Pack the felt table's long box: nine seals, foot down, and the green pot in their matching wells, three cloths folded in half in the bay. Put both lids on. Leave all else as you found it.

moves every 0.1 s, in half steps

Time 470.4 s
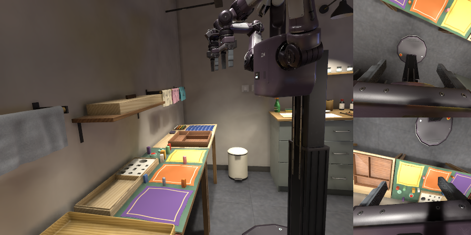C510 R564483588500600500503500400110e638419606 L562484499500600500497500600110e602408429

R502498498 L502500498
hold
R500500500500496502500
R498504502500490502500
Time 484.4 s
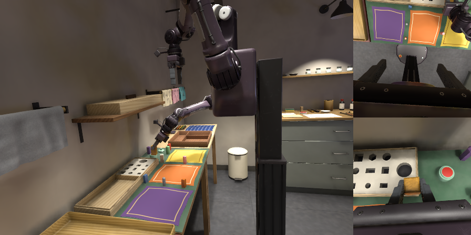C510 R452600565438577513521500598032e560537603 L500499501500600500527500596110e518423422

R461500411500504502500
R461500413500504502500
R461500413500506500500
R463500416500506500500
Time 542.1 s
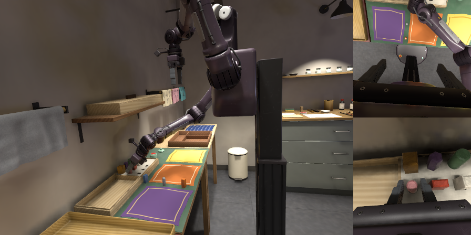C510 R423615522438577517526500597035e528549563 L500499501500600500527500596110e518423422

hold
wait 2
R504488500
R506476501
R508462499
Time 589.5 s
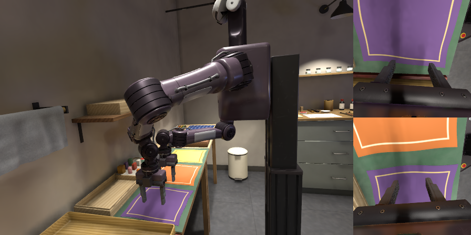C510 R480616482500600500595500470057e561566517 L468615434501600500595499470063e483507371

R504550502 L469564509
R502546502 L485554506
R502538502 L498540502
R504528500 L500526500
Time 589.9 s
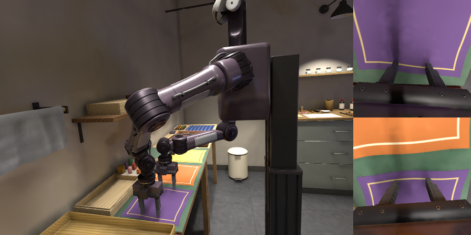C510 R480626482500600500595500470057e563566514 L464626435500600500595500470058e482513376

R504518500 L502518502
R502512502 L502512502
R500510502 L502510500
R502508502 L502506500
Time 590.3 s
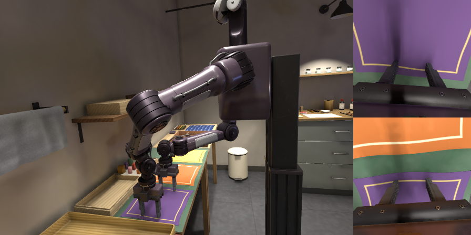C510 R480628482500600500595500470057e563566512 L464628435500600500595500470058e482515377

hold
hold
R502506502500500500497 L502506500500500500497
R502504502 L502504500e495496506
hold
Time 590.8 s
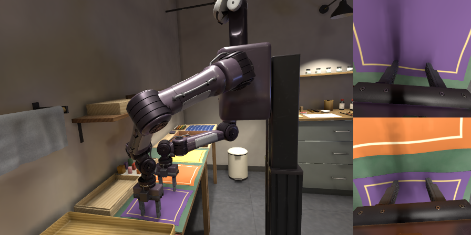C510 R480628482500600500595500470057e563566512 L464628435500600500595500470058e482514378

hold
R502504502500500502497
R502504502 L502504500500500500497
R502504502500500500497
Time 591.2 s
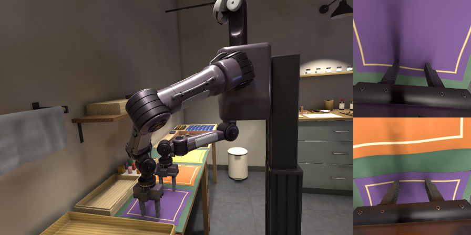C510 R480628482500600500595500470053e563566513 L464628435500600500595500470053e482514378

L502504500500500500497
R502504502500500500497
L502504500500500500497
R502504502500500500497
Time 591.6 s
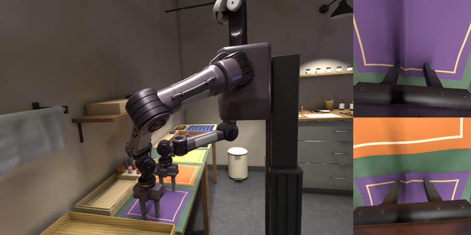C510 R480628482500600500595500470048e563566512 L464628435500600500595500470049e481514378

L502504500500500500497
R502504502500500500497
L504504500500500500497
R502504502500500500497
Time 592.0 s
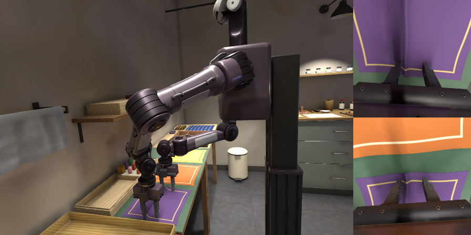C510 R480628482500600500595500470044e563566512 L464628435500600500595500470044e481514378

L502504498500500500497
R504504502500500502497
L502504500500500500497
R502504502500500500497
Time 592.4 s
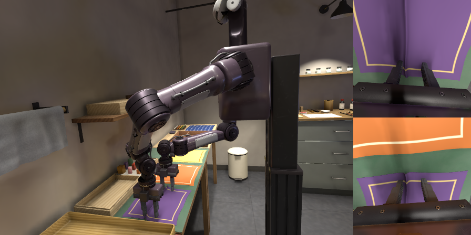C510 R480628482499600500595500470038e564566513 L464628435500600500595500469040e481514378

L502504500500500500497
R502504504500500500497
L502504500500500500497
R502504502500500500497
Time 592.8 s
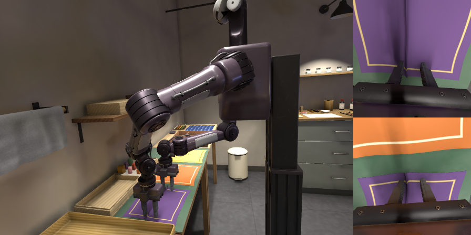C510 R480628482500600500595500470033e563566512 L464628435500600500595500469036e481514378

L502504498500500500497
R502504502500500500497
L504504500500500500497
R502504502500500500497
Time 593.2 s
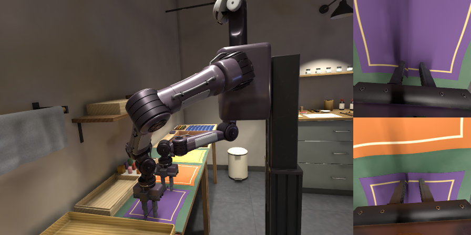C510 R480628482500600500595500470029e563566512 L464628435500600500595500469031e482514378

L502504500500500500497
R504504502500500500497
L502504500500498500497
R502504502500500500497
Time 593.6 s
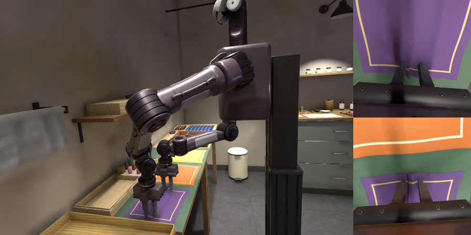C510 R480628482500600500595500470024e563566512 L464628435500600500595500470027e482514378

L502504498500500500497
R504504502500500500497
L502504498500500500497
R502504502500500500497
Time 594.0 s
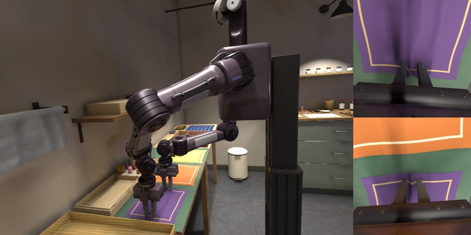C510 R480628482500600500595500470019e563566512 L464628435500600500595500469022e482514377

L502504500500500500497
R502504502500500500497
L502504500500500500497
R502504502500500500497
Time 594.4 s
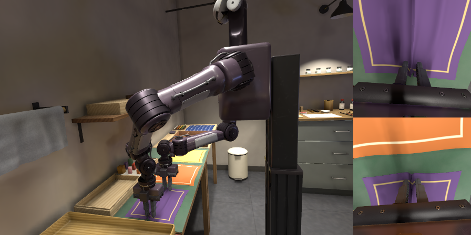C510 R480628482500600500595500470014e563566512 L464628435500600500595500469018e482514378

L502504500500500500497
R504504502500500500497
L502504498500500500497
R502504502500500500497
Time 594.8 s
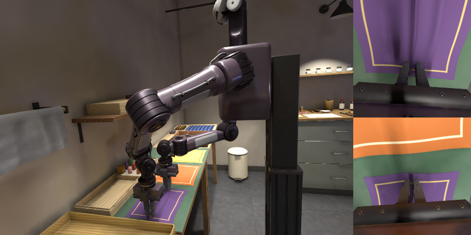C510 R480628482500600500595500470007e563566512 L464628435500600500595500469014e482514377

L504504498498500500497
hold
L502504500500500500497
hold
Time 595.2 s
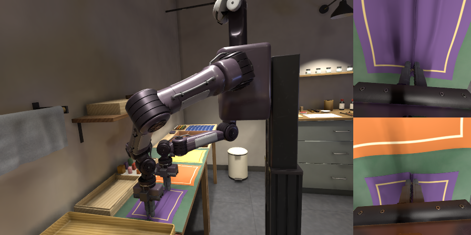C510 R480628482500600500595500470003e563566512 L464628435500600500595500469008e482514378

R504504502500500500507 L502504500500500500497
R504502502500500500504 L502502500
R504496502 L504496498
R504488502 L504488498
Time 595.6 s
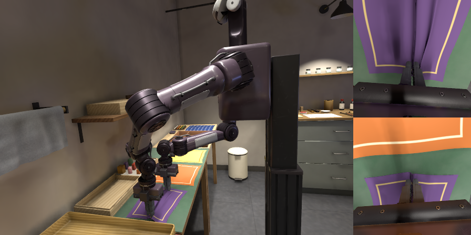C510 R480628482500600500595500470004e563566513 L464628435500600500595500469004e482514377

R502474502 L502474500500500500497
R502462502 L502462500
R504454502 L502454500
R504452502 L502450500500500500504
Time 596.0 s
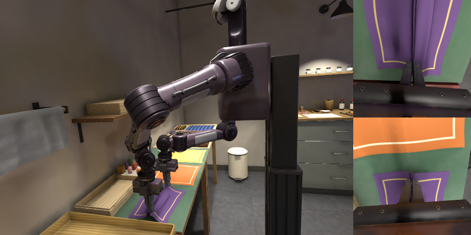C510 R480620482500600500595500470003e563567515 L464620435500600500595500469003e482511375

R502452504 L502450500
R500452504 L500450500
R498450504 L498450502
R493450505502500504500 L496450504500498504500
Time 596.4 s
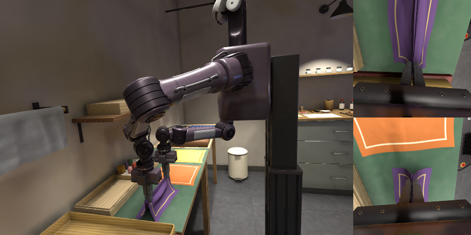C510 R479609482500600500595500469003e561566518 L464609435500600501595500469004e483506372

R487454509504498515500 L491454505502498514500
R485456510507498525500e487496547 L487456509505498525500e513478475
R483458512511498531500e486494557 L485456510509498531500e515480473
R478458514511498533500e486490557 L483456510509498533500
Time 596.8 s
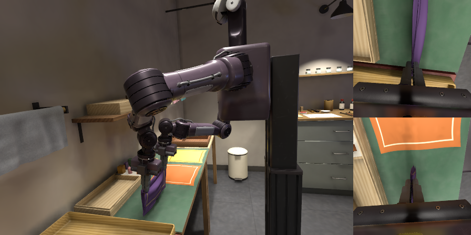C510 R475600484483599505594517471003e558565528 L461600437484599505594517471004e485502366

R476458514509496531500 L481458510509498531500
R476458514509496531500 L481460510509498531500
R479462512509498529500 L483462510509496529500
R483466510507498525500 L485466508507496525500
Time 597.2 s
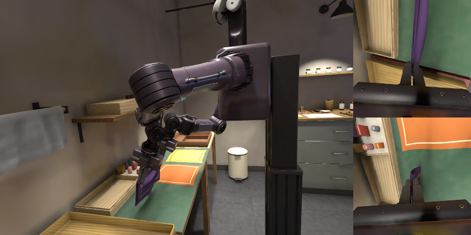C510 R470591487461592511588540475003e554561540 L456591439462592511588540475004e490500361

R487474509504498519500 L489474507504498521500
R491482507503500512500 L494482503502500514500
R498492504503500506500 L498490502
L500496500500500502500
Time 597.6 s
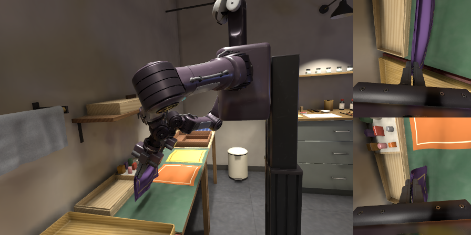C510 R468587488452587513584550477003e551558546 L454587440452587513584550477004e491500359

hold
hold
hold
hold
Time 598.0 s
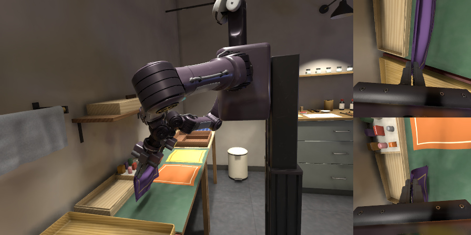C510 R468587488452587513584550478003e551558546 L454587440452587513584550477004e491500359

hold
hold
hold
hold
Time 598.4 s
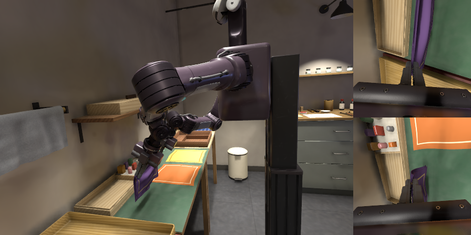C510 R468587488452587513584550478003e551558546 L454587440452587513584550477004e491500359

hold
R495498506500500504500 L496500504502500504500
R485498508501500506500 L485500506501500506500
R475500511503500510500 L475500509501500510500
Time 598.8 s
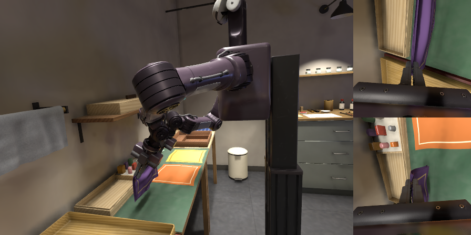C510 R466587488450586513583552478003e551558546 L453587440450586514583552477004e491500359

R466500515504502515500 L464500514502500514500
R456502517504500517500 L456500517504500517500
R448500521504500519500 L450500519506500519500
R446500520506500521500 L446500520506500521500e489502511
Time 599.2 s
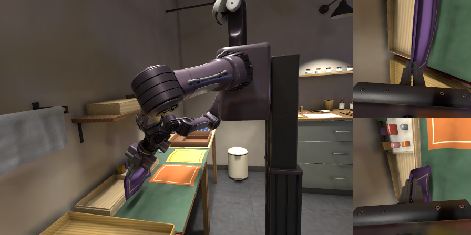C510 R456588492441579516576561479003e548556548 L443588444441579516576561479004e491502360

R443500522506500523500 L444498520506500523500
R443500522506500523500 L441498522506500523500
R443500522506500523500 L443500522506500523500
R444500520506500523500 L444498520507500525500
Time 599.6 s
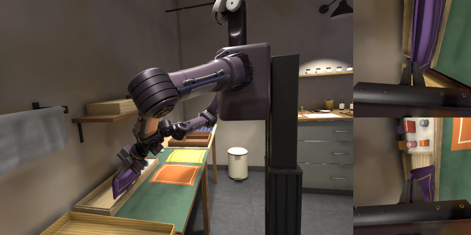C510 R443588496429568519565574482003e544554549 L430588448429568519566573482004e488503364

R444500520506500523500 L444498520508500523500
R446500518506500519500 L444500518506500519500
R446502518504500515500 L444504518502500514500e476508538
R446506518 L446506518501500510500e476506540
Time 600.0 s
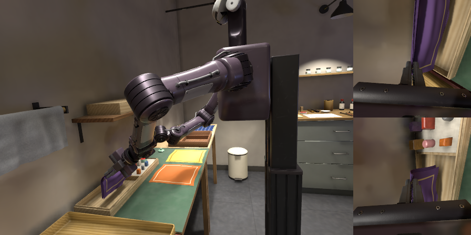C510 R431589500420557522555582485003e539552548 L417589452421557522555582485004e484505370

R446508518500500504500 L446504518501500506500
R448508519500500504500 L448506519
R448508517 L448508517500500502500
R450508517502500502500 L450508515
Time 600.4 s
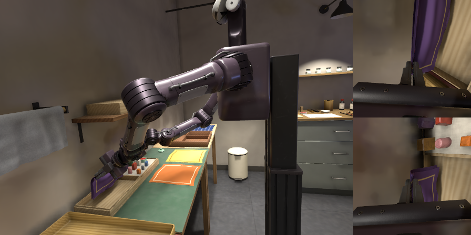C510 R418591504419555522553584485003e536552543 L405591456419555522553584486004e480508377

R452506515502500502500 L452508515502500502500
R459508512 L461508512
R469510511500500502500 L469510509500500502500
R479514508 L479514508e491508529
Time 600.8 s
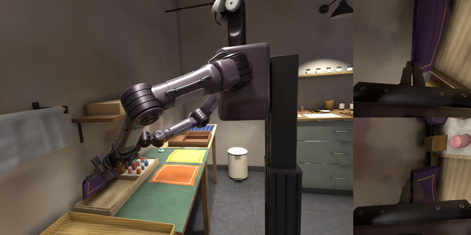C510 R409594506419554522552584486003e531550538 L395594458419554522552584486004e478510383

R487520505498500500500 L487520505498500500500
R493524505498500498500 L494524503498500498500
R498526504498500496500 L500526502498500496500
R504528500499500494500 L506526499498500496500
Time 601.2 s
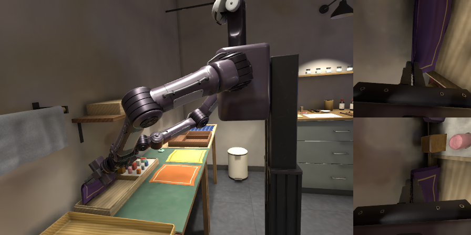C510 R406599507420555522553583485003e530550535 L393599459420556522553583485004e477513387

R510526499499500494500 L510524499499500494500
R518524498499500492500 L516524498497500492500
R524522497497500490500 L523522494497500490500
R525520495497500490500 L525520495497500488500
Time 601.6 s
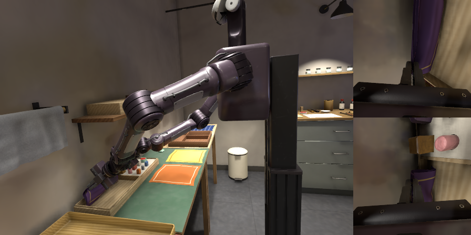C510 R409605506423561521559579484003e531551534 L396605458423561521559579484004e478515387

R525518495497500490500 L525518495497500490500
R525520495497500488500 L525520495497500490500
R524522497497500488500 L525522495495500487500
R525520495495500489500 L525520495495500487500
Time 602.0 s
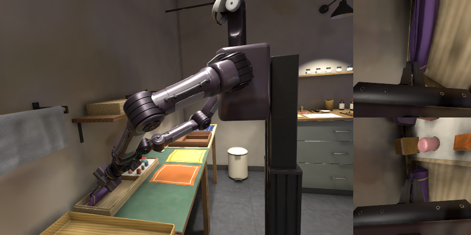C510 R414610505429568519565574482003e533553533 L401610457429568520565574482004e478516387

R525520495495500487500 L525520495495500487500e497502510
R524520497498500486500 L525520495495500487500e497500512
R524518497496500485500 L523518494496500485500
R524520497496500485500 L523520494496498485500
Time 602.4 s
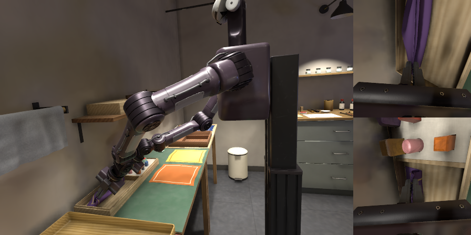C510 R419615503436575517572566480003e534554532 L406615455436575518572566480004e478515387

R523520494496500485500 L523520494496498485500
R523520496496500483500 L523520496496500483500
R521520496496500483500 L521518496496500483500
R521520496496500483500 L521518494496500485500
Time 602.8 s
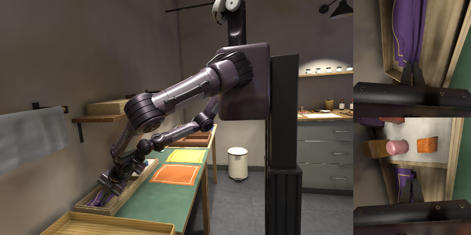C510 R423620502446583515580556478003e535555530 L410620454446583515580556478003e478517389

R521518496496500485500 L521518494496500485500
R518514498497500488500 L518514498496500485500
R516512498497500490500 L514510498495500489500
R510506499 L510506497
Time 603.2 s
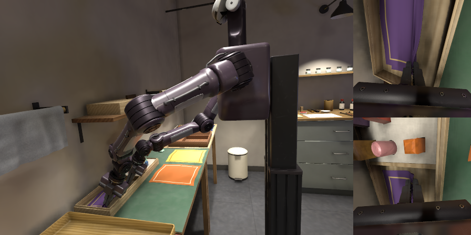C510 R427623501454588512585548477003e535555527 L413623453454588512585547477003e478518391

L506502501500500498500
hold
hold
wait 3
R504496504
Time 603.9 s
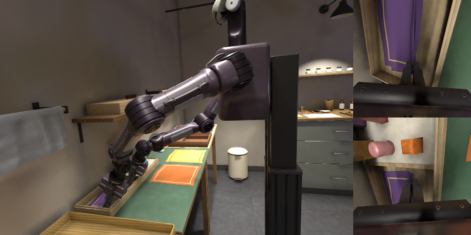C510 R427624501454588512585547477003e535555527 L414624453455588513585547477003e478518391

hold
hold
R502500502
hold
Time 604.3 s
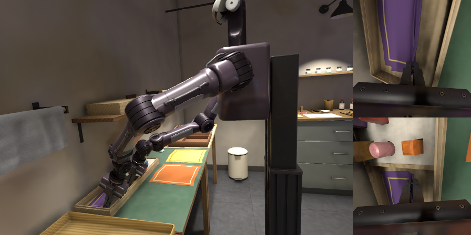C510 R427624501454588512585547477003e535555527 L414624453455588513585547477003e478518391

R502498502500500500513 L502498498500500500513
hold
hold
hold
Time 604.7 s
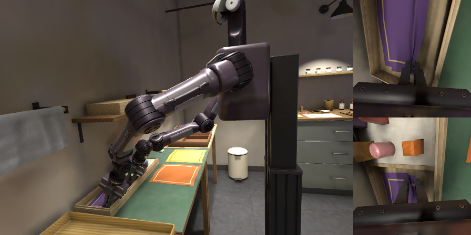C510 R427624502454588512585547477016e535555527 L414624453455588513585547477014e478518391

hold
hold
hold
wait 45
R506492499 L506492501
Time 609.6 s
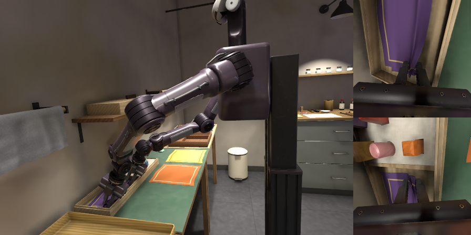C510 R427624502454588512585547477016e535555527 L414624453455588513585547477016e478518391

R510484499 L508484501
R514478499 L512476499
R514472498 L515470496
R519464496 L519464496
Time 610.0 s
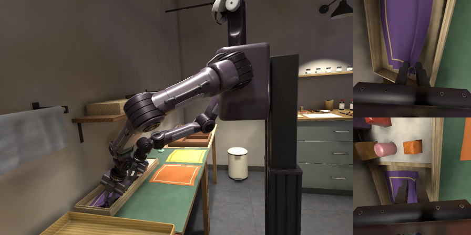C510 R429619501454588512585547477016e537556529 L416619453455588513585547477016e478516387

R523462496 L521460494
R523460496500502498500 L525460495498500500500e498476486
R525460495 L525460495498500498500e497476488
R524462497498500496500 L523462494
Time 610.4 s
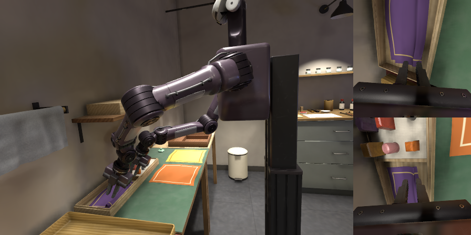C510 R434611500455589512585546476016e541559531 L420611451456589512586546477016e478510382

R524464497 L524462497498500498500
R523466494 L523466496498500496500
R519470496500500498500 L519470496
R514478498 L514478498
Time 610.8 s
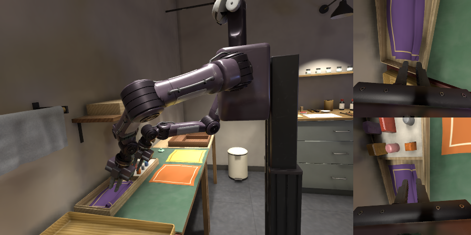C510 R438604499457589512586545476016e544560531 L425604450457590512587544476016e479507378

R510484497 L510484499
R506492501 L508492499
R504496502 L504496500
hold
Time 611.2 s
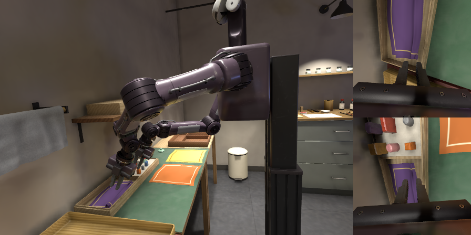C510 R439602498457590511587544476016e545560531 L426602450457590512587544476016e480506377

hold
R513500507498500498520 L513500507498500498520
R527500515498500496500 L527500513498500496500
R544502523499500494500 L544500523499500494500
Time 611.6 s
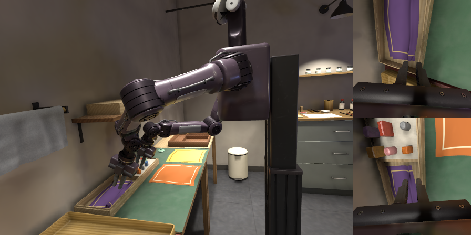C510 R443602500459591511588542476016e547561531 L429602451460591511588542476017e479507378

R559504532497500490500 L559502532497500492500
R574506542497500488500 L574504542495500487500
R585508547498500486500 L585506549496500485500e483508546
R587510553496500485500 L587508555496500485500
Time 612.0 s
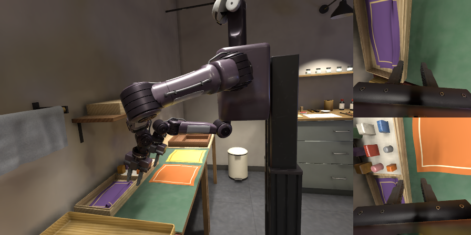C510 R459604509468594508591533475036e560565530 L446604461468594509591533475036e477509385

R582510559496500485500 L582510559496500485500
R577516567496500483500 L578516563496500483500
R573518570496502483500 L571516568496500483500
R567520573496502483500 L565520571496502483500
